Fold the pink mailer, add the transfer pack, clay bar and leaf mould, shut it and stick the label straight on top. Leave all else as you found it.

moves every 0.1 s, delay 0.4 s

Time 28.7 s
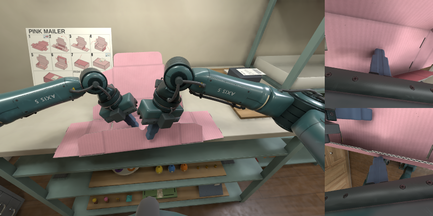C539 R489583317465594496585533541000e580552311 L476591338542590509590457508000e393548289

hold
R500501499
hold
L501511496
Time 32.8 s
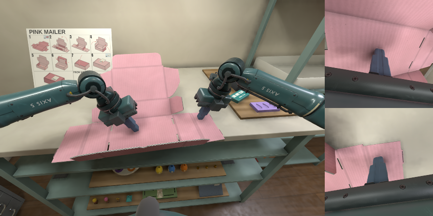C539 R536593351476596512596522517000e606554296 L477592336543590510590457509000e391548288

R500474499
R500471501 L501510500499501501500
R500482501
hold
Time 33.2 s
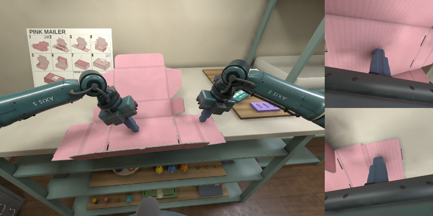C539 R538593347478597514597521510000e608554294 L477592335543590506590457503000e392548289

hold
hold
hold
hold
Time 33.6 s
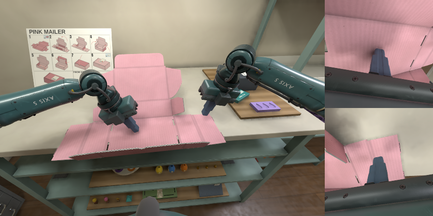C539 R538583346478597513597521509000e608550295 L477592335543590505590457503000e392548289

R500502501
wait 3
R505503479495503509500
R510505456490506517500
R513505446487507521500
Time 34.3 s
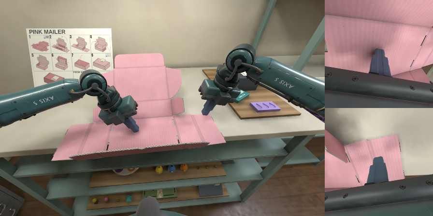C539 R538583346478597513597521509000e608550295 L477592335542590505590457503000e392548289

R510505445487507521500
R504506445486507521500
R497507446486507521500
R486507452487507520500
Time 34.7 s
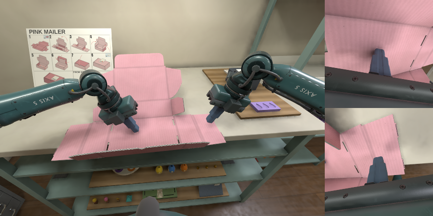C539 R540584334464593506593536502000e615552288 L477592335542590505590457503000e392548289

R477506462489506518500
R468504482492505513500
R467501503494503508500
R479494522497501504500e489515528 L501511500
